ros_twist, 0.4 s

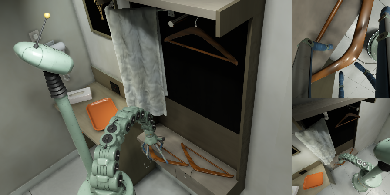R 381 409 10, 1 0 -100, -100 -4 -1, 83, tips 0 -48 191, 137 -44 167, 28 38 192, -28 38 192, -137 -44 167. Camera 86 -889 1503, 19 78 -59, 93 -34 -15

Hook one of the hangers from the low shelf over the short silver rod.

twist: {linear: {x: -0.003, y: 0.001, z: 0.001}, angular: {x: 0.00, y: 0.00, z: 0.00}}
gripper: {position: 0.077}
thumb: {thumb_x: 0.000, thumb_y: 0.013, thumb_z: 0.000}
index: {index_x: -0.004, index_y: 0.003, index_z: 0.002}
middle: {middle_x: -0.007, middle_y: -0.009, middle_z: 0.000}
ring: {ring_x: 0.007, ring_y: -0.009, ring_z: 0.000}
little: {little_x: 0.004, little_y: 0.003, little_z: 0.002}
